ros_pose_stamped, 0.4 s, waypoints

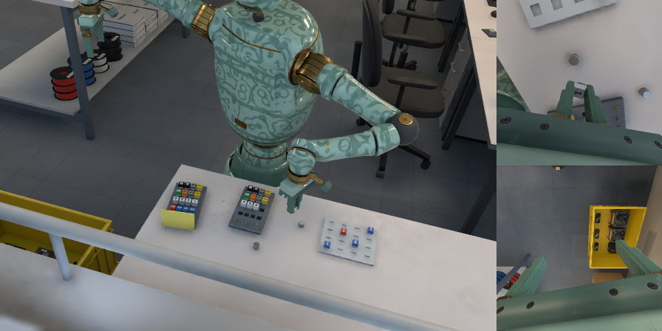R 442 -438 1054, 0 0 -100, 76 65 0, 110. L 340 397 814, 0 0 -100, 100 -1 0, 17. Base. Camera 1208 927 1817, -59 -49 -65, -68 73 7
right_pose: {position: {x: 0.4425, y: -0.4378, z: 1.0542}, orientation: {x: 0.421, y: 0.907, z: 0.000, w: 0.001}}
right_gripper: {position: 0.1100}
left_pose: {position: {x: 0.3402, y: 0.3969, z: 0.8139}, orientation: {x: -0.711, y: -0.703, z: -0.001, w: 0.002}}
left_gripper: {position: 0.0174}
base: {forward: 0.0000, left: 0.0000, turn_left: 0.000}

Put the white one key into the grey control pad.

right_pose: {position: {x: 0.4431, y: -0.4380, z: 1.0546}, orientation: {x: 0.421, y: 0.907, z: 0.001, w: 0.000}}
left_pose: {position: {x: 0.3675, y: 0.3286, z: 0.8083}, orientation: {x: -0.570, y: -0.821, z: -0.002, w: 0.007}}
left_gripper: {position: 0.0000}
base: {forward: -0.0002, left: 0.0002, turn_left: 0.000}
